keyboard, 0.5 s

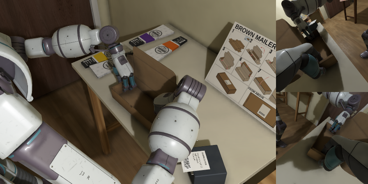R 50 926 828, 3 100 -4, -61 5 79, 5, tips 22 45 152, 30 69 153, 6 71 152. L -126 933 1061, -3 100 3, -61 -4 79, 4, tips 22 -45 152, 30 -69 153, 6 -70 151. Base. Camera 1762, -5 67 74, 100 7 0

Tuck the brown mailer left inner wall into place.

R> d2 f1 x4 thumb 0 -5 2 index 0 3 1 L> f1 x4 thumb -1 4 2 index 0 -3 2
